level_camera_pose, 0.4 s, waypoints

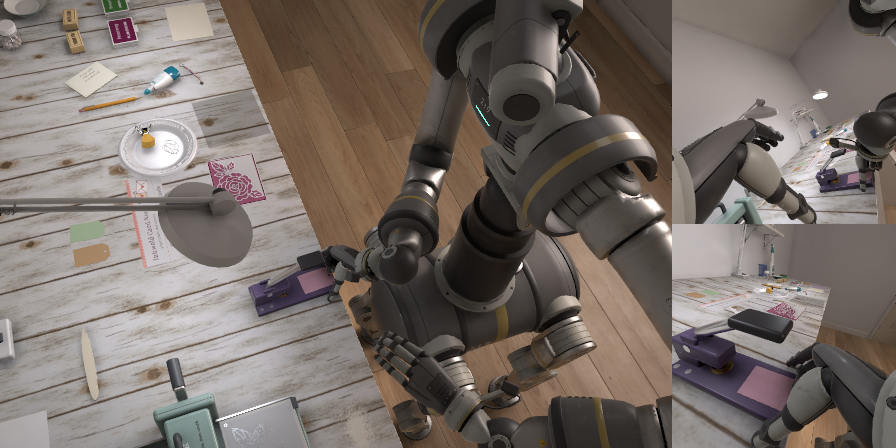R 54 1171 655, -49 85 -21, -39 0 92, 61, tips 13 -11 103, 13 89 104, 5 36 62, -9 34 55, -18 32 50. L 177 981 408, -45 67 59, 60 72 -35, 81, tips 13 10 103, 18 -89 104, 3 -89 105, -11 -90 102, -24 -88 86. Camera 1944, 6 83 56, 100 -7 0
R513793414451585479461500592061t500500500i500500500m500500500r500500500l500500500 L544745352455567559560572465081t500500500i500500500m500500500r500500500l500500500

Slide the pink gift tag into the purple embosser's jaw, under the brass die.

R514789413451585480462500592061t499500500m500500499r500500499
